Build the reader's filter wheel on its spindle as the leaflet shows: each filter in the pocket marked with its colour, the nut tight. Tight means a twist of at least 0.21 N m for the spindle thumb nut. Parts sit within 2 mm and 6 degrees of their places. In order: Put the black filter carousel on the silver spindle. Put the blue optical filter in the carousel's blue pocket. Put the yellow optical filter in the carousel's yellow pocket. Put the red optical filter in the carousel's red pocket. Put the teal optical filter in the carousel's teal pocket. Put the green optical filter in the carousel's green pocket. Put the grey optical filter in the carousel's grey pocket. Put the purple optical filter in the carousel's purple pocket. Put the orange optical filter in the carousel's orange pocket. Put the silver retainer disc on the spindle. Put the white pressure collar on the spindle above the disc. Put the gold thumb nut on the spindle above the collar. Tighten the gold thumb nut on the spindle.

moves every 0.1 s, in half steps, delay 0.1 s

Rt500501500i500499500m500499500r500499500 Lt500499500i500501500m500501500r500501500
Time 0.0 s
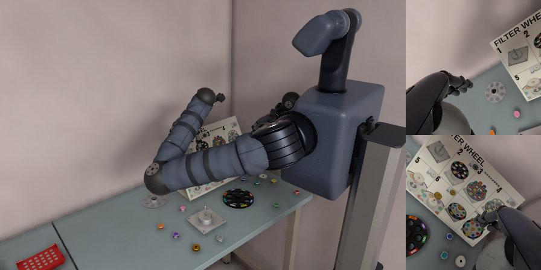C525 R565655567500600500428500569096t515488623i521606624m504606625r487607622l472604602e630668534 L486633523500600500572500431096t515512623i521394624m504394625r487393622l472396602e470621442

R477502490496498502500t500509501i500491501m500491500r500491500l500493504 L508496494496508502500t500491501i500509501m500509500r500509500l500507504e493484496
R438502475492494503500t500511501i500487501m500488500r500488500l500491505 L524488486487522502500t500489501i500513501m500512500r500512500l500509505e481456494
R412504468487490505500t500515501i500486501m500488500r500488500l501491504e441494519 L535482477482534502500t500485501i500514501m500512500r500512500l501509504e477436492
R405506470485486505500t500513500i500488500m500488500r500488500l501490504e446488526 L540478472477542501500t500487500i500512500m500512500r500512500l501510504e479430494
R412506481480484506500t500513500i500489500m500488500r500488500l500492503e453486527 L550476467473550502500t500487500i500511500m500512500r500512500l500508503e481422496
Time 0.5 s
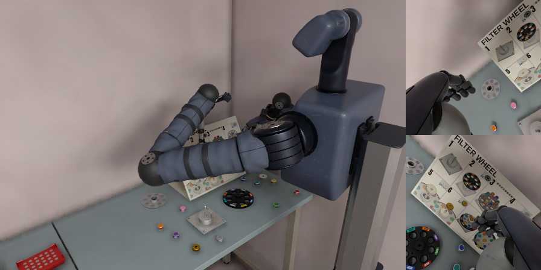C525 R551655562498600493424503565076t515502624i521591626m504594625r488594622l472595607e622667536 L491631519497599490558494419076t515498624i521409626m504406625r488406622l472405607e467613441

R419506490479484508500t500513500i500489500m500488500r500488500l500487502e460484528 L557474465470554503500t500487500i500511500m500512500r500512500l500513502e487422505
R428508501476484508500t500511500i500490500m500488500r500488500l500487500e472482534 L562472462469556501500t500489500i500510500m500512500r500512500l500513500e493426513
R432508508475482509500t500503500i500495500m500495500r500495500e476480535 L565470462468560503500t500495500i500502500m500501500r500506500l500506499e498426520
R440508515475482509500t500502500i500496500m500495500r500496500l500498499e474484525 L565470459468562503500t501484498i500507499m500503499r500505500l500503499e502426527
R447508522475482509500t500501500m500499500r500498500l500500501 L565470459468562503500t500501500i500502500m500501500e508426529
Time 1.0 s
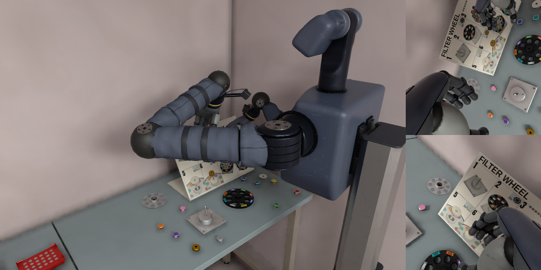C525 R530657561495596472414511550046t515516624i521577626m504578625r488578622l473578609e611663545 L506623508482593468511469406047t515483624i521422626m504420625r488422622l472421609e464593443

R457508528476482511500t501512498i500493499m500496499l500500501 L564470458468560503500t501489498i500509499m500507499e512424531
R467508532478484509500t500503500i500498500m500498500e482484522 L564472458468558503500t499506500i500499500m500503500e518434539
R482508537479484508500t500499500i500501500m500499500l500500499e497478535 L561474461468554503500t499504500e521442542
R495508544480486506500e506476538 L557476465470550503500e526444540
R508506551483488506500 L550478470476544502500t500503501e525448534
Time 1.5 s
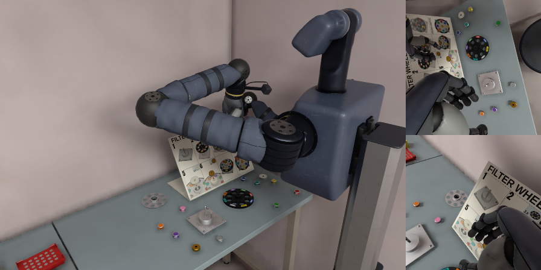C525 R521659568495587451406513533040t515520624i521574625m504575625r488576622l472578609e605658551 L521615496458580457466443425040t515480624i521425625m504425625r488424622l473422609e468574452

R518506552486490506500 L541482473480538501500e525450526
R517502538490494505500 L528488479486526501500e518468519
R509500517 Le509486508
hold
hold
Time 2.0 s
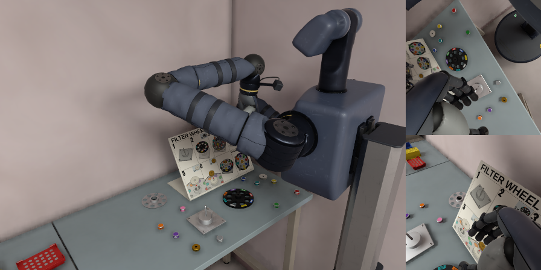C525 R524660577495582443404512525042t515518624i521575625m504575625r488576622l472578609e606654557 L529612492447574459451434444042t515482625i521425625m504425625r488424622l473422609e473563458

R499500499500500500500
hold
hold
L503498500
hold
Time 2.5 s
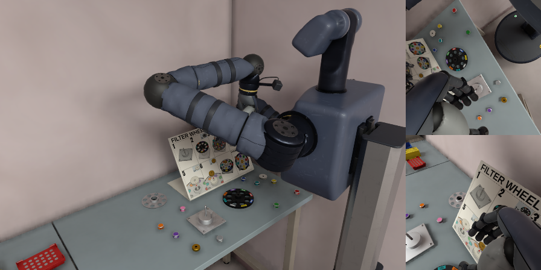C525 R524660577495582443404512525042t515518624i521575625m504575625r488576622l472578609e606654557 L528612492447574459451434443042t515482625i521425625m504425625r488424622l473422609e473563458

L500500500
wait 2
R501502499 L501502501
R501510499e501512499 L500510500e500514503
R500526500e500528500 L501526499e500530500
R500542500e500540500 L500542500e500542500
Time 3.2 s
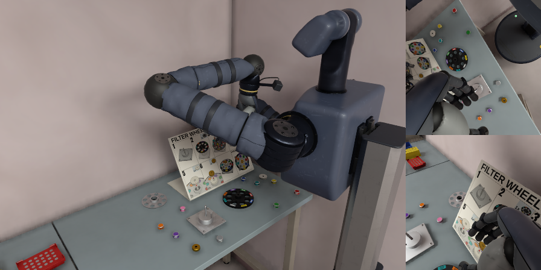C525 R524661577495582443404512525042t515518624i521575625m504575625r488576622l472578609e606655557 L529612492447574459451434443042t515482625i521425625m504425625r488424622l473422609e473565458

R499552501e503544497 L500552500e499546501
R499548501e501542499 L500548500e499544501
R500542500e501542499 L500542500e500542500
R501540499e500542500 L500540500e500542500
R501536499e499540501 L501536499e501540499
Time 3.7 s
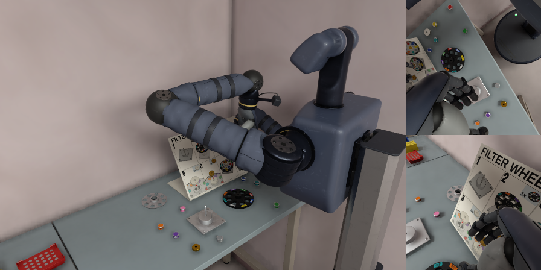C525 R524674577495582442404512525042t515518624i521575625m504575625r488576622l472578609e606666557 L529625492447574459451434443042t515482625i521425625m504425625r488424622l473422609e473576459

R500524500e499534504 L500524500e501530499
hold
hold
hold
hold
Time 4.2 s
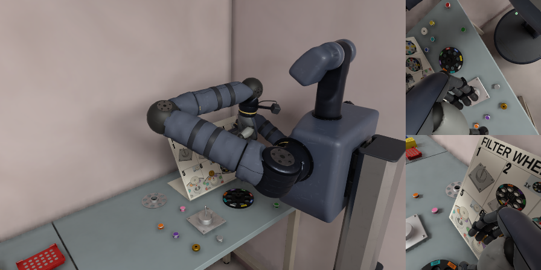C525 R524679577495582443404512526042t515518624i521575625m504575625r488576622l472578609e606673557 L529630492447574459451434443042t515482625i521425625m504425625r488424622l473422609e473582458

hold
hold
Re482508484
Re469512471
Re475508477
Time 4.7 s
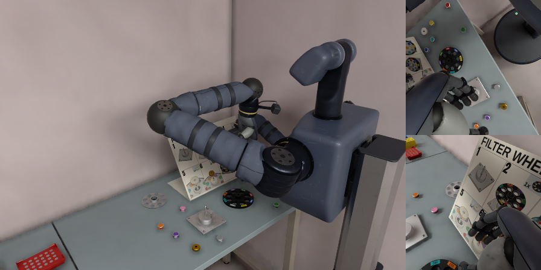C525 R524679577495582442404512526042t515518624i521575625m504575625r488576622l472578609e605673556 L529631492447574459451434443042t515482625i521425625m504425625r488424622l473422609e473582458

hold
hold
hold
R511522480511498500500
R521546457523494499500
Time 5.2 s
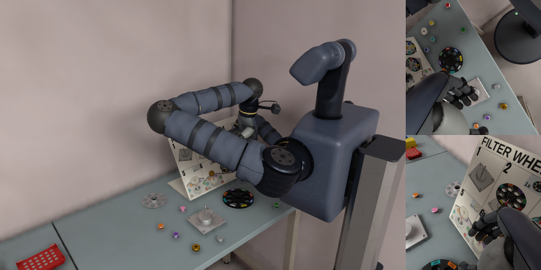C525 R524679577495582443404512526042t515518624i521575625m504575625r488576622l472578609e602674553 L529631492447574459451434443042t515482625i521425625m504425625r488424622l473422609e473582458

R530570438540490499500
R534584428557488498500
R537592425561486499500
R534592428555486502500
R528578441540490501500e574522432
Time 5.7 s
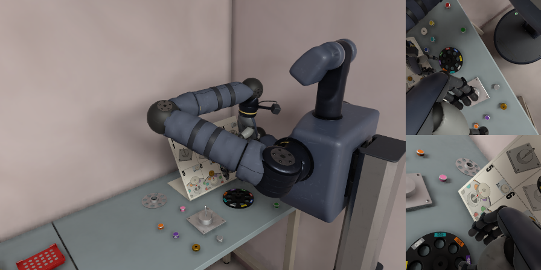C525 R533701561500599484402503519042t515518624i521575625m504575625r488576622l472578609e620685539 L529630492447574459451434443042t515482625i521425625m504425625r488424622l473422609e473582458

R520560458524494501500e549514447
R511534480
R504512493
R500502500500500500500
R500500500 L500500500
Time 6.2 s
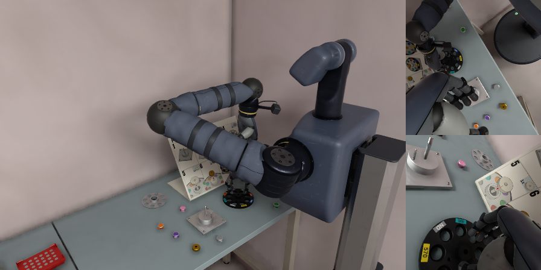C525 R536712554500600500401500515042t515518624i521575625m504575625r488576622l472578609e632688528 L529631492447574459451434443042t515482625i521425625m504425625r488424622l473422609e473582458

R500502500
R501516501
R501530501
R501528501
R500518500
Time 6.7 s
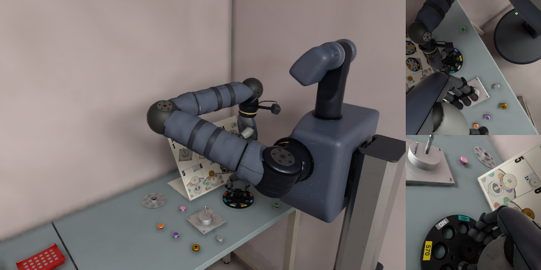C525 R537716554500600500401500515042t515518624i521575625m504575625r488576622l472578609e633688527 L529631492447574459451434443042t515482625i521425625m504425625r488424622l473422609e473582458

R500508500
hold
R501502499
hold
Ri500501500
R500504500
R500506500
Rm500501500
hold
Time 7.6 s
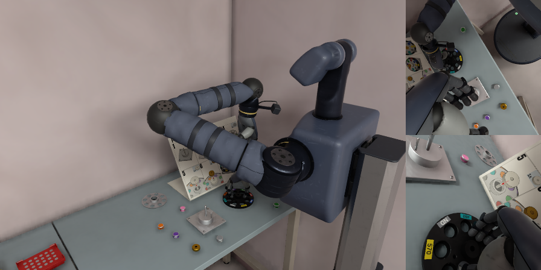C525 R537718554500600500401500515042t515518624i521575625m504575625r488576622l472578609e633688527 L529630492447574459451434443042t515482625i521425625m504425625r488424622l473422609e473582458

hold
R500504500t500504500i500495500m500496500r500495500l500494500
R500502500
Rm500495500r500495500l500494500
Rt500504500i500495500m500495500r500495500l500494500
Ri500495500m500495500r500495500l500495500
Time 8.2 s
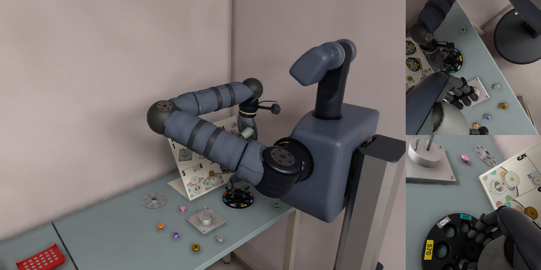C525 R536718554500600500401500515036t515521624i521572625m504571625r488571622l472572609e633688527 L529631492447574459451434443042t515482625i521425625m504425625r488424622l473422609e473583458

Rt500504500i500495500m500495500r500495500l500495500
Rt500504500i500495500m500495500r500495500l500495500
Rt500504500i500495500m500495500r500495500l500495500
Rt500504500i500494500m500495500r500494500l500496500
Rt500499500i500494500m500495500r500494500l500496500
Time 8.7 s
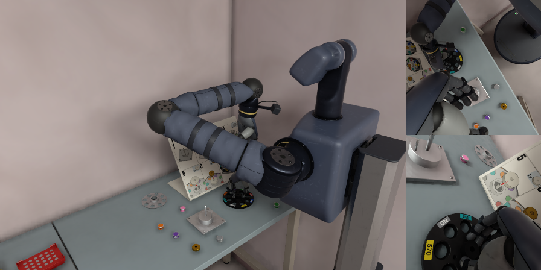C525 R536718554500600500401500515024t515526624i521565626m504563625r488563622l472564609e633688527 L529630492447574459451434443042t515482625i521425625m504425625r488424622l473422609e473582458

Rt500499500m500501500r500494500l500496500
Rt500506499i500497499m500499499r500498500
R501500499t501513497i500496498m500499499
R494480489t501516496i500494497m500496498
R479456478500496500500t501514497
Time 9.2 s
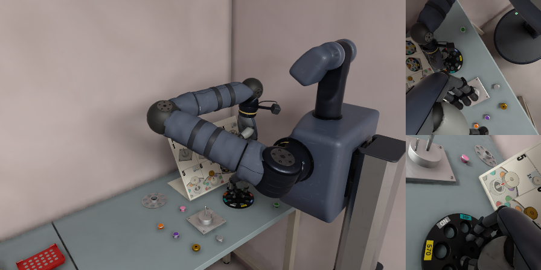C525 R537717554500600500401500515021t515527624i521564626m504562625r488557622l472559609e633688527 L529631492447574459451434443042t515482625i521425625m504425625r488424622l473422609e473582458

R459440462500490500500i499491497m500495498r500499500l500499500
R443438444500486500500e443494529
R435438435500482500500e435490538
R435440435500480500500e431482551
R437442433500478500500e429472559
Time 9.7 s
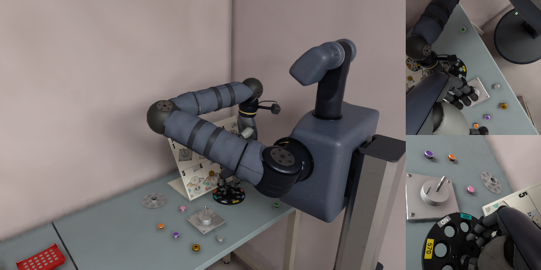C525 R525704542500600500400500505020t515528624i521564625m503562625r488557622l472558609e621687532 L529630492447574459451434443042t515482625i521425625m504425625r488424622l473422609e473582458

R435450432500476500500e424466555
R431468428499476501500e423462548
R429488426499478501500e425460545
R437500436499482501500e433464528
R447502448499488501500e448478501
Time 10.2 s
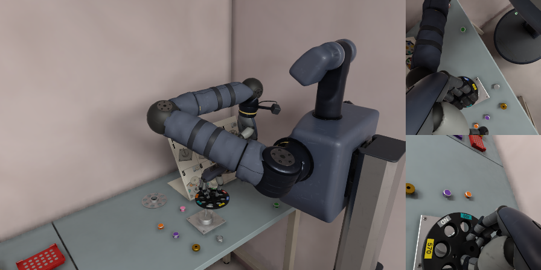C525 R505694522500600501402501482020t515528624i521564625m503562625r488557622l472558609e600678546 L529631492447574459451434443042t515482625i521425625m504425625r488424622l473422609e473582458

R471504470
R491504489
hold
R501500501
hold
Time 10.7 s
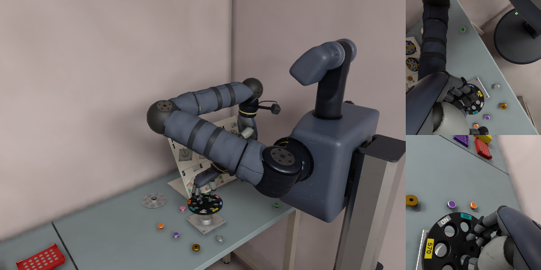C525 R499695516500600500402500479020t515528624i521564625m503562625r488557622l472558609e593676546 L529631492447574459451434443042t515482625i521425625m504425625r488424622l473422609e473582458

hold
R501498499
R504498498503498500500
R504500498508498500500
R503504500
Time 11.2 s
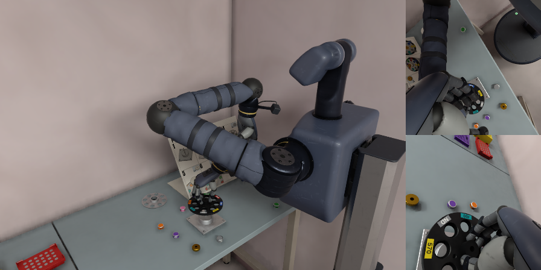C525 R500696516500600502402500478020t515528624i521564625m503562625r488557622l472558609e593676546 L529631492447574459451434443042t515482625i521425625m504425625r488424622l473422609e473582458

R501508499
R500510500
R500510500
R500510500
R501508499
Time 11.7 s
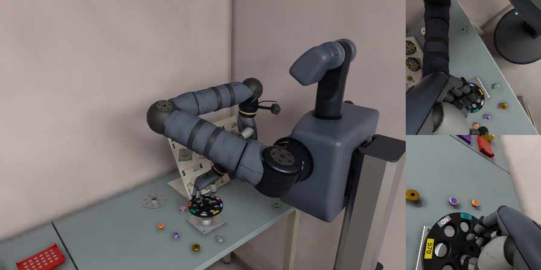C525 R500698516500600504402501478020t515528624i521564625m503562625r488557622l472558609e594676545 L529631492447574459451434443042t515482625i521425625m504425625r488424622l473422609e473582458

R501508499
R500510500
R501510501
R501510501
R500510500t500513497i500491498m501496499
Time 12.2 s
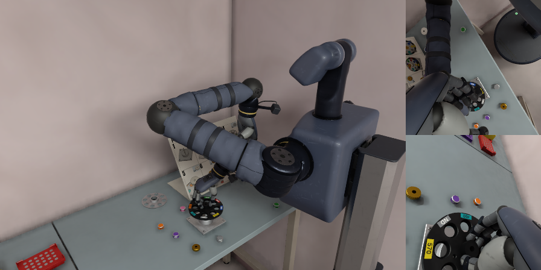C525 R500701516500600504402501478020t515528624i521564625m503562625r488557622l472558609e595677545 L529631492447574459451434443042t515482625i521425625m504425625r488424622l473422609e473582458

R501508499
R501508499
R500510500
R500510500
R500510500
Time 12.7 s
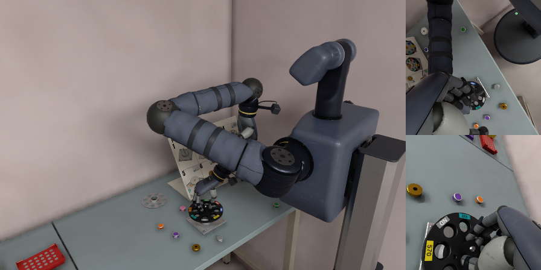C525 R500704516500600504402501478020t515528625i521564626m504562626r488557622l472558609e596678544 L529631492447574459451434443042t515482625i521425625m504425625r488424622l473422609e473582458

R503510500
R503510500
R501510499
R500510500
R500508500
